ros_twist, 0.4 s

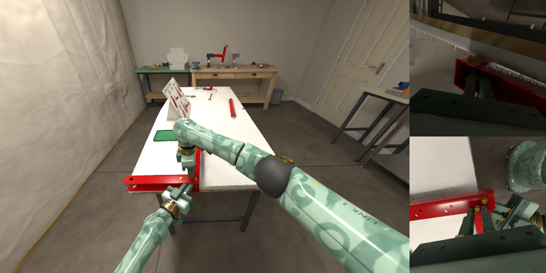R 556 58 82, -2 -3 -100, -100 -7 2, 17. L 546 57 42, 87 -49 0, 49 87 -4, 10. Base. Head 0 35. Camera 178 0 532, 82 0 -57, 0 -100 0

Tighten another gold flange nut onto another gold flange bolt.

right_twist: {linear: {x: 0.001, y: -0.002, z: -0.002}, angular: {x: 0.00, y: 0.00, z: 0.00}}
right_gripper: {position: 0.000}
left_twist: {linear: {x: 0.000, y: 0.000, z: 0.000}, angular: {x: 0.00, y: 0.00, z: 0.00}}
left_gripper: {position: 0.000}
cmd_vel: {linear: {x: 0.000, y: 0.000}, angular: {z: 0.000}}
head: {pan: 0.00, tilt: 0.00}
